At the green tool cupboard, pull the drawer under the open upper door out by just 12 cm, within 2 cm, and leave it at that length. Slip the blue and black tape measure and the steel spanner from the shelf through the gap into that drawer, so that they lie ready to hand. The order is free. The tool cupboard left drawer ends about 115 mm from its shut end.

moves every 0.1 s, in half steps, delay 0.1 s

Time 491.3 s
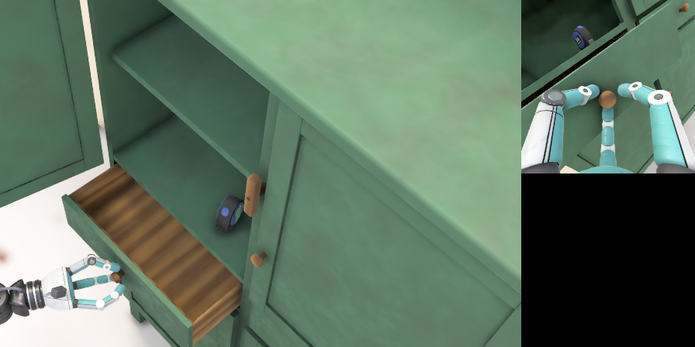C555 R459854424596500529514587453042t500472645i526515646m475515646e392854382

Rt500488502m498501501
Rt500498501i498499500m502499500
Rt500512497i485492494m515491494
Rt500525491i472484485m528484485
Rt500531486i467481478m534480477
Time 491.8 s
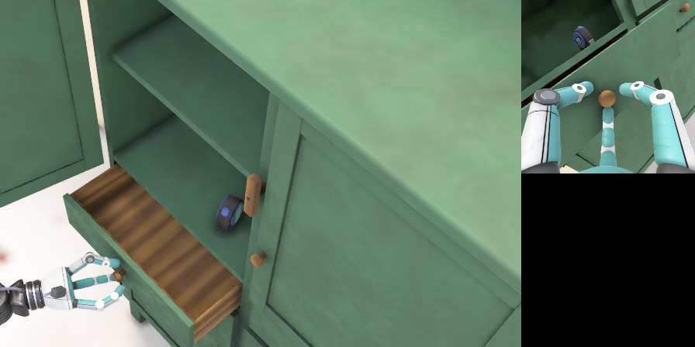C555 R459854424596500529514587453024t500476643i515509642m484509642e393854382

Rt500493503i512507505m488507504
Rt500485506i518511507m484510506
Rt500479506i524514507m479512506
Rt500489502i515508503m487507502
Ri504502500m496502500
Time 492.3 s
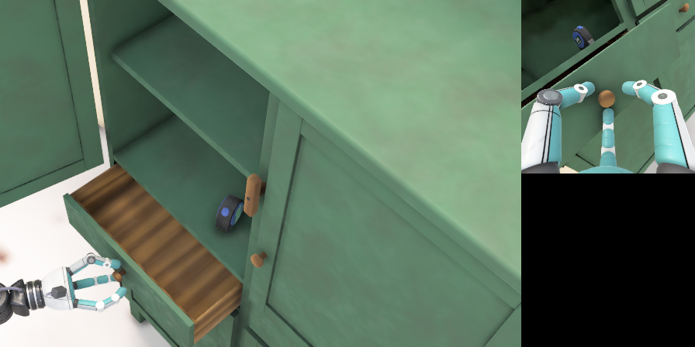C555 R459854424596500529514587453057t500465647i533519647m469518647e392854382

Ri498499499
Rt500501500m501499500
Rt500507499i491495498m509494498
Rt500513497i485491495m516490495
Rt500514496i483490494m518490494
Rt500494501i505503501m495503501
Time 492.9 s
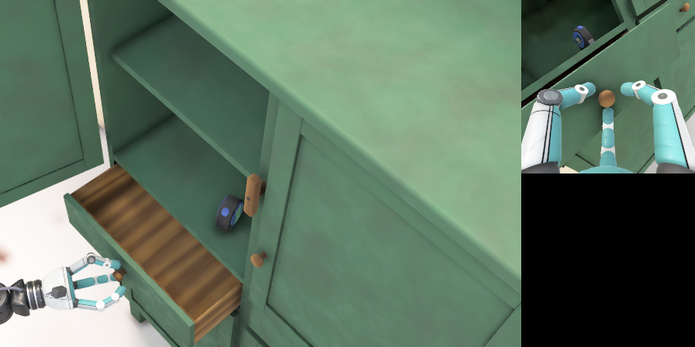C555 R459854424596500529514587453026t500477643i518510642m483510642e393854382

Ri511506504
Rt500489503m486508504
Rm493504502
R500500500t500498501
hold
R493500496t500498500
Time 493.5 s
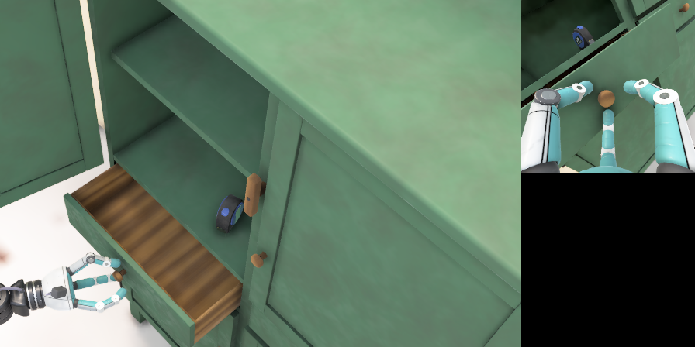C555 R459854424596500529514587453053t500466647i530517647m470518647e393854382

R479500492
R468500487t500499500
R466500487
R474500488
Rt500501500
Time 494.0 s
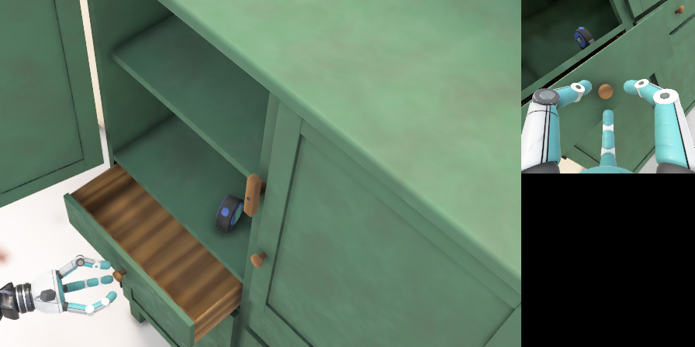C555 R452854421596500529514587453054t500464647i530517647m469518647e387854379

hold
hold
R500498500
R500494500e500494500
R500486500e500486500
R500476500e500476500
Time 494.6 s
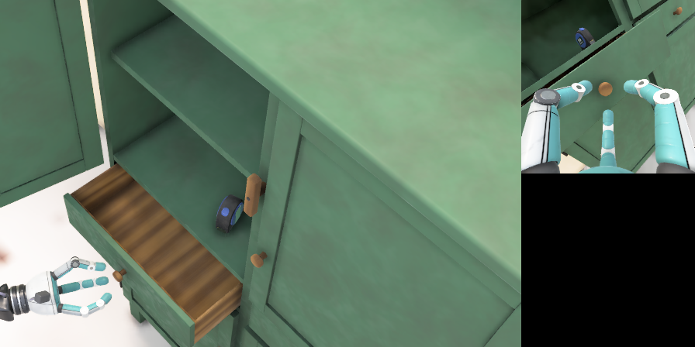C555 R451853421596500529514587453054t500465647i530517647m469518647e387852379

R500468500e500470500
R500462500e500462500
R500456500e500458498
R500450500e500456498
R500444500e500456498
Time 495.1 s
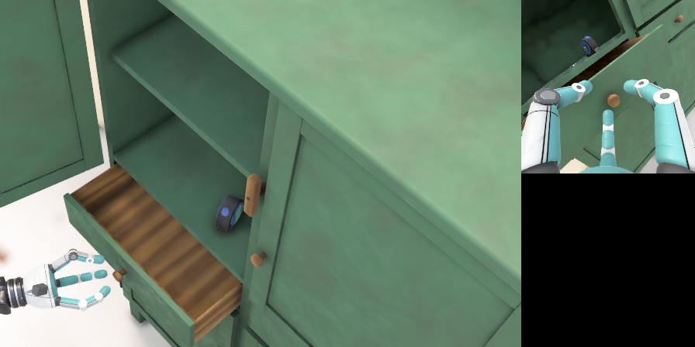C555 R451842421596500529514587453054t500465647i530517647m469518647e387842379

R500442500e500456498
R500446500e500456498
R500450500e500456498
R500450500e500456498
R500450500e500456498
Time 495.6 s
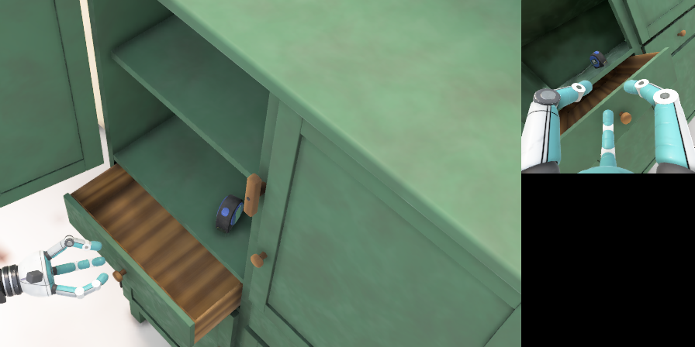C555 R451830421596499529515587453054t500465647i530517647m469518647e387829379

R500450500e500456498
R500450500e500456500
R500450500e500456500
R500450500e500456498
R500448500e500456498
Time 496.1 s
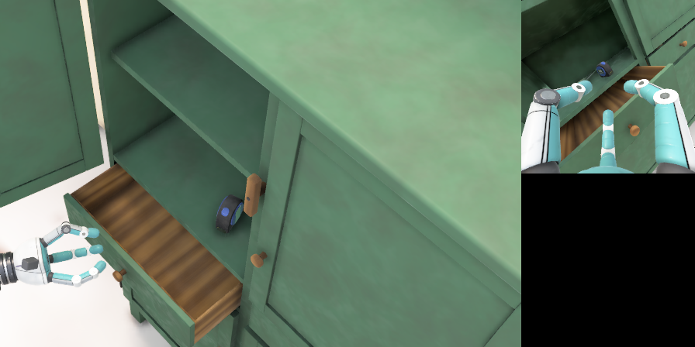C555 R452817421596499529515587453054t500465647i530517647m469518647e387817379

R500448500e500456498
R500448500e500456498
R500450500e500456498
R500450500e500456498
R500450500e500456498
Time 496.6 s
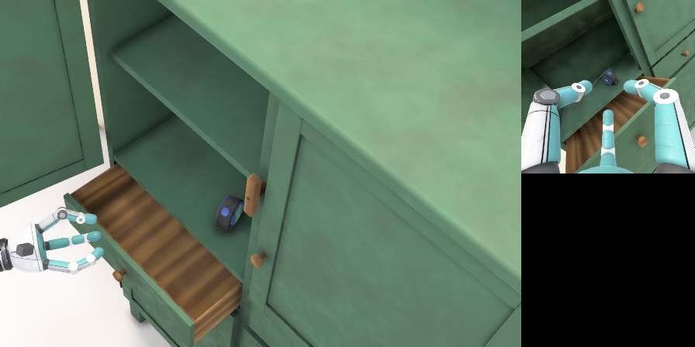C555 R452805421596499529515587453054t500465647i530517647m469518647e387804379

R500450500e500456498
R500450500e500456498
R500450500e500456498
R500448500e500456498
R500448500e500456498
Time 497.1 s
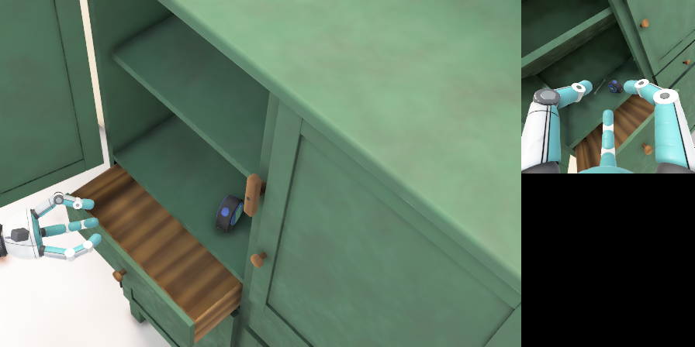C555 R452792421596499529515587453054t500465647i530517647m469518647e387792379

R500450500e500456498
R500452500e500456498
R500450500e500456498
R500450500e500456498
R500452500e500456498
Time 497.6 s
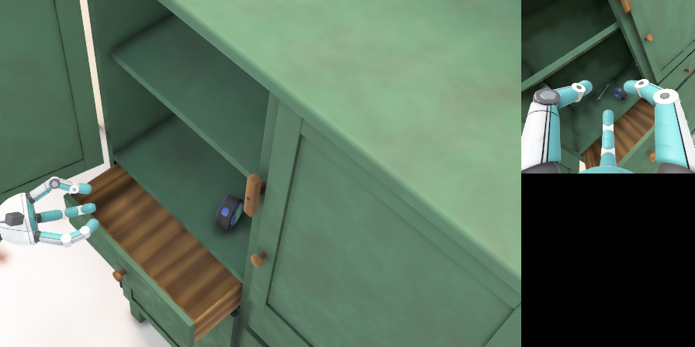C555 R452780421596499529515587453054t500465647i530517647m469518647e387779379

R500458500e500456498
R500466500e500458498
R500474500e500470498
R498484500e500484498
R498492500
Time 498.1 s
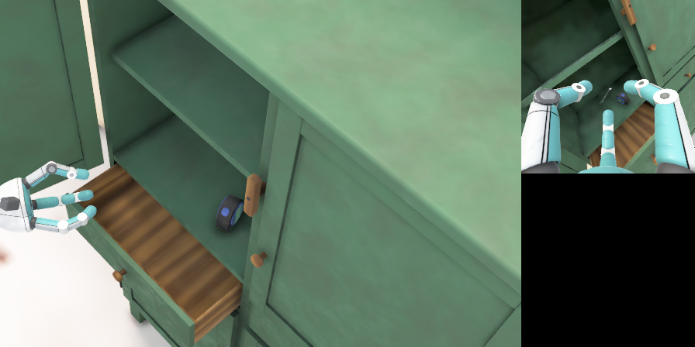C555 R451770421596501529514587453054t500465647i530517647m469518647e387770379

R500498500
hold
hold
R512506502509498506500t500499500
R525516505519498514500t500496500i504502500m497502500
R539526508530496523500t500494500i505503500m495503500
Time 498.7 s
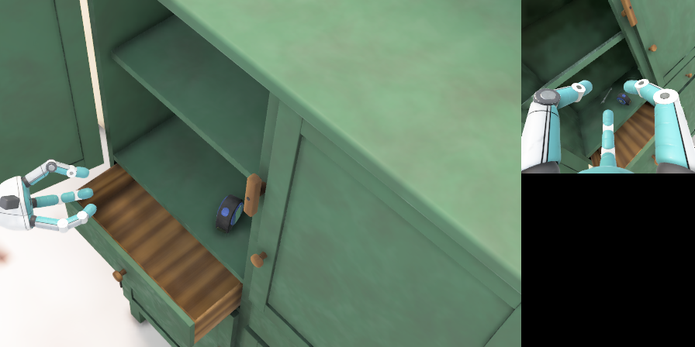C555 R453771421595502530512590457054t500465647i530517647m469518647e389770379

R545532511537496530500i505503500
R551536511540496533500
R554538513542496535500
R554540513541496537500
R554540513541498539500
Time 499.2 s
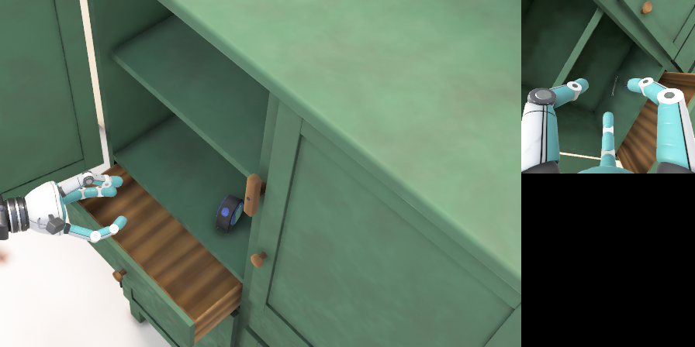C555 R466781424591517537485598491065t500459647i535520647m465521647e402770379

R552540515539498539500
R552538515536500540500
R552538515536500542500
R552538515536502542500
R550536513534502544500
